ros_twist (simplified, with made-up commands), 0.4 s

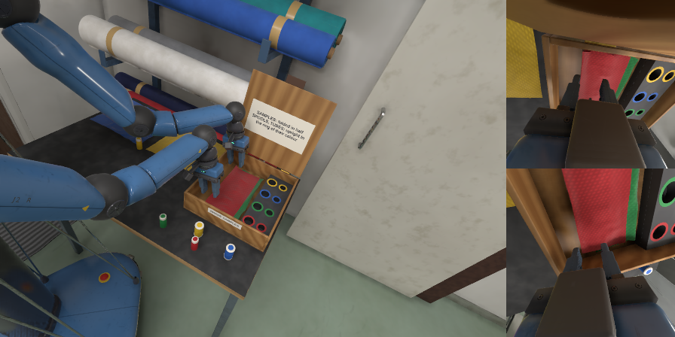R 515 152 83, 17 -13 -98, 78 -59 21, 39. L 636 308 82, 17 -13 -98, 77 -60 22, 39. Base. Camera 394 -413 753, 31 68 -67, 95 -21 22

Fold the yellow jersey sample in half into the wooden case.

right_twist: {linear: {x: -0.018, y: -0.054, z: 0.123}, angular: {x: -0.19, y: -0.23, z: 0.00}}
right_gripper: {position: 0.047}
left_twist: {linear: {x: -0.018, y: -0.054, z: 0.122}, angular: {x: -0.18, y: -0.23, z: 0.00}}
left_gripper: {position: 0.046}
cmd_vel: {linear: {x: 0.000, y: 0.000}, angular: {z: 0.000}}
